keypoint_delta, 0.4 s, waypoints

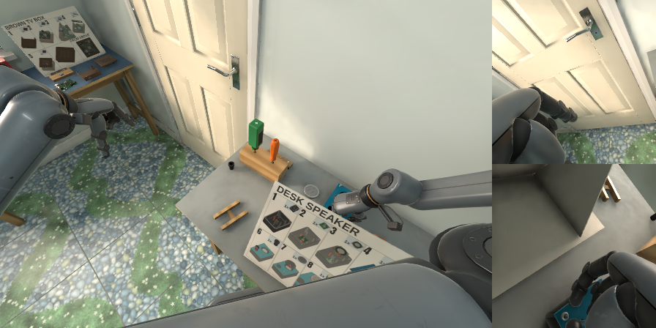R 324 668 254, 29 95 -7, -92 30 26, 5, tips 17 32 108, 25 62 109, 6 44 75, -13 40 66. L -332 399 377, 0 100 -1, -15 -1 -99, 68, tips 17 12 122, 29 -101 125, 6 -44 75, -13 -40 66. Base. Head -11 54. Camera 733, 0 81 58, 100 0 0

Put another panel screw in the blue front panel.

R501495500493502502502499500t499501500i499499500m500500500r500500500 L500499500499501495500501504t500500500i500497499m500500500r500499499 E504496
